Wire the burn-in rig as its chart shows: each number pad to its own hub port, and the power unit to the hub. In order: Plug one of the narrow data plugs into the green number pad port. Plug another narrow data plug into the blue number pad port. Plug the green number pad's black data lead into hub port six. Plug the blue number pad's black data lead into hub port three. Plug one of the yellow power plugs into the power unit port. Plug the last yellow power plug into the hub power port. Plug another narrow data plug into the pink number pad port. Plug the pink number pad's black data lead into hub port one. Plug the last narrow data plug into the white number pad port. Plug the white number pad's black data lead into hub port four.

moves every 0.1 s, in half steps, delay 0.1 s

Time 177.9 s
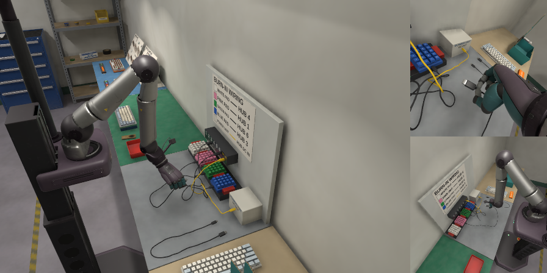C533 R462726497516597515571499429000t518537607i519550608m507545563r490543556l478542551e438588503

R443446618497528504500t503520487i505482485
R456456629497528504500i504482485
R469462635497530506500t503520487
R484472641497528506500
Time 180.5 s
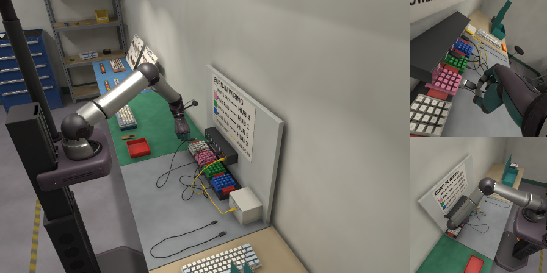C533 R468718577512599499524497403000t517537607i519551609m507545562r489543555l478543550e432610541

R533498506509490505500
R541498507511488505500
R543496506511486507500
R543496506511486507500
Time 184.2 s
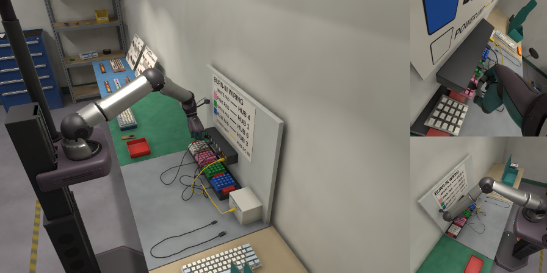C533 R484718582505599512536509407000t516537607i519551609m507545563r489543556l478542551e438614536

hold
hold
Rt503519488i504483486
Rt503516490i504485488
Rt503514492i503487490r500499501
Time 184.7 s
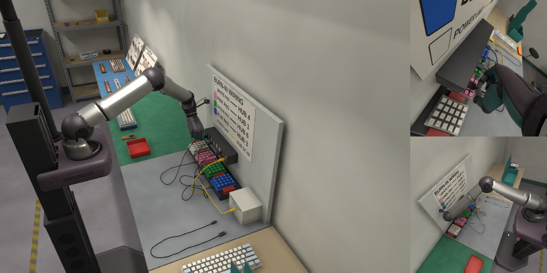C533 R484718582505599512536509407000t517537607i519551609m507545563r489543556l478542551e438613536

Rt502505497i501498495m499500503r501498503l501498502
Rt501495499i499510499m500497507r500499505l500499505
Rt500491500i498514499m500498510r500498506l501498505
Rt500490502i498515501r500499504l500499504
Rt500494501i499507501r500500502l500500502
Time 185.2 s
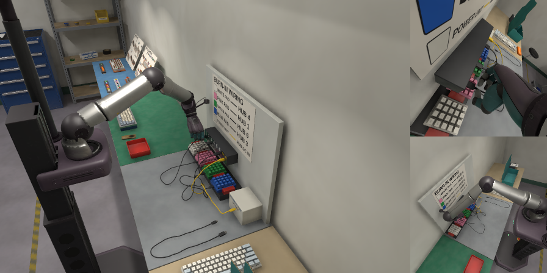C533 R484718582505599512536509407002t518534606i518558607m507543569r490542561l478540555e438613536

Rt500499500i500502500m499501502r500500502l500500502
Rr500500502
R497490496r500500502l501499502
R496474497r500500502l501500502
R486460486
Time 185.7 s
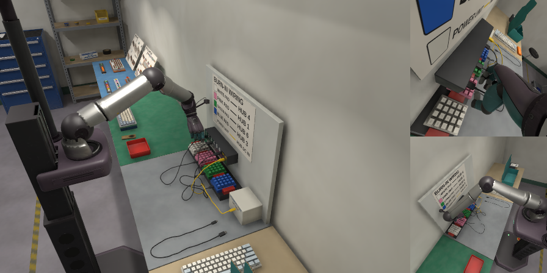C533 R484718582505599512536509407011t517529607i518565608m506544574r490541564l478539558e438613535

R469454466r500499501
R457460435
R455472405
R464486382500498498500
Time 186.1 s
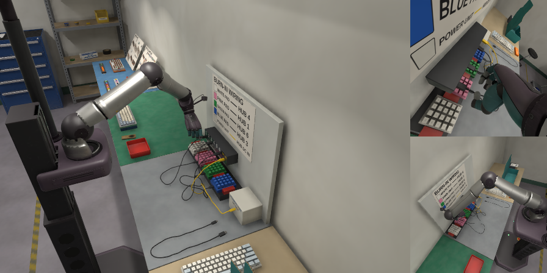C533 R480712578506599512536509407011t517529607i518565608m506544574r490540566l479539560e437605531

R475498370
R486508365499496496500e492444441
R498514363497496496500
R506520364497496494500
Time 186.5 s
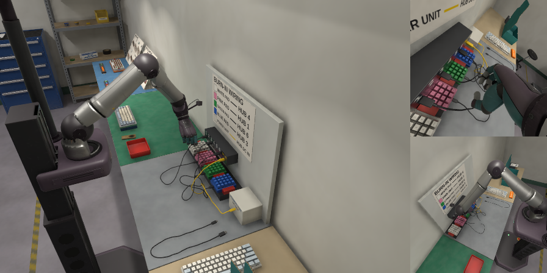C533 R475711558507599512537509408011t517529607i518566608m506544574r490540566l479539560e436593520

R513524365499496494500
R517528367499494494500
R519530366499494494500
R523534368499494492500
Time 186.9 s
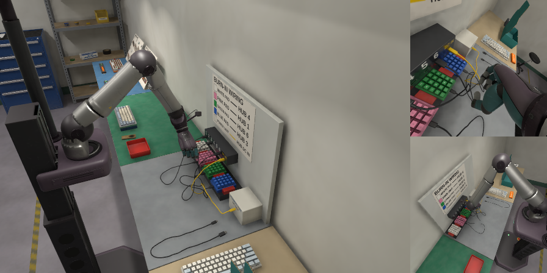C533 R477715536510599512540507409011t517529607i518566608m506544574r490540566l479539560e436588512

R527536369499494492500
R530540373499494492500
R532542375499494492500
R532546377499496492500
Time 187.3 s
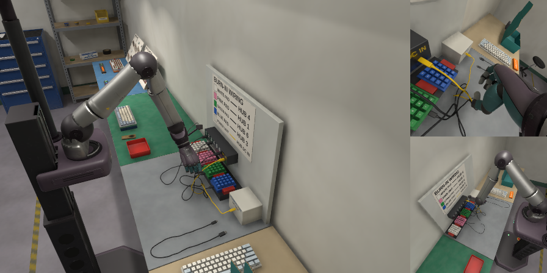C533 R482721514514598511544504410011t517529607i518566608m506544574r490540566l479539560e438588505

R534550378499496492500
R535556380499496492500
R535562384499494492500
R536568390
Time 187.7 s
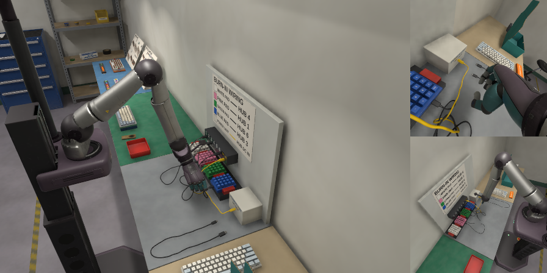C533 R488729494517598511546502411011t517529607i518566608m506544574r490540566l479539560e443594499

R535574397501496494500
R532578409
R525580428501498496500
R518574449
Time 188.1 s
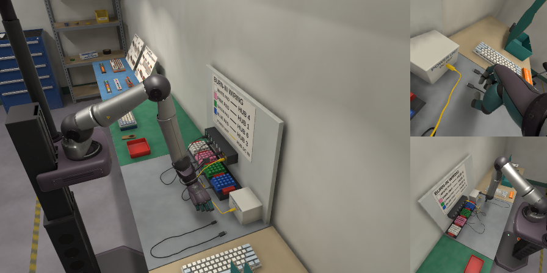C533 R494741476520597512548501413011t517529607i518566608m506544574r490540566l479539560e450606490

R510562470
R504544485
hold
R498508498
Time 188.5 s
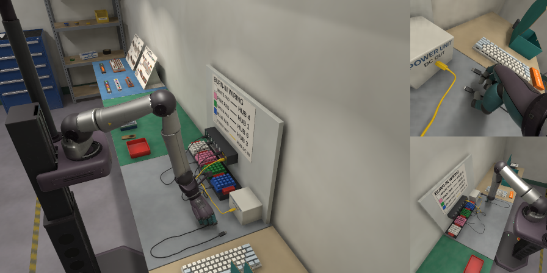C533 R496753470521597512549501413011t517529607i518566608m506544574r490540566l479539560e454617485

hold
hold
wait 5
R498510498t500502499i500498499
R498522498t501506498i501494498m500500498r500500498l500500498
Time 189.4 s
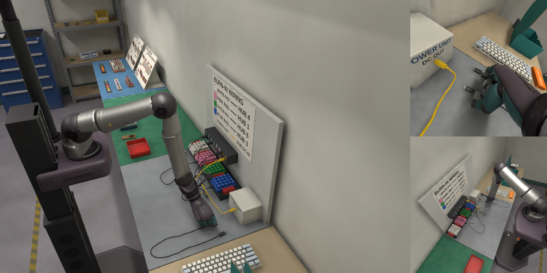C533 R496754470521597512549500413011t517529607i518565608m506544574r490540566l479539560e455618485

R498532498t500503499i500497499m501500500r500501500l500500499
R498532500t501506498i501494498m500500498r500501498l500500498
R498526500t500498501i500502501m500500502r500500501l500500501
R498518500t500497501
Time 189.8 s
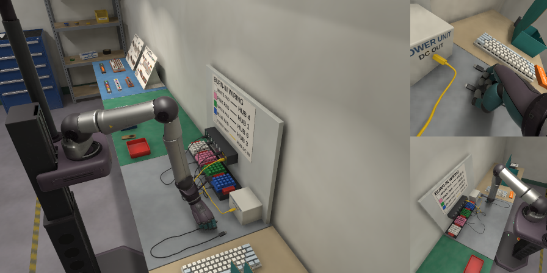C533 R496759470521597512549500413003t518534605i518560606m506544572r490541564l479539558e456622484

Ri499503502m500500502
Rr500500501
hold
R498502500
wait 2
Rt500504501i501495501
hold
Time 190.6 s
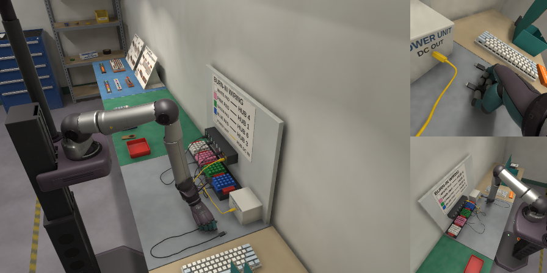C533 R496760470521597512549500413007t518531606i518563608m506544574r490540566l479539560e456624484

hold
Rt499503500i500494500
Rt500503500i500494500
Rt500498500
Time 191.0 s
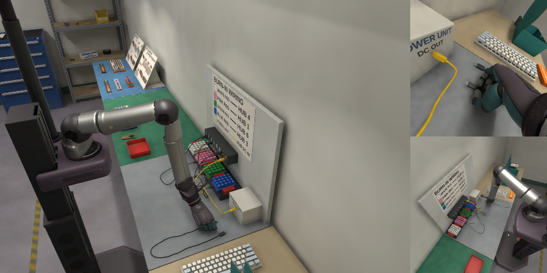C533 R496760470521597512549500413003t518534607i519559608m506544574r490540566l479539560e456624484

Rt500498499i500499499
R496504501500500500500t501506496i502493495m500500499r500500499l500500499
Rt502514492i503487491m500500497r500500497l501500497
Rt502519489i504482488
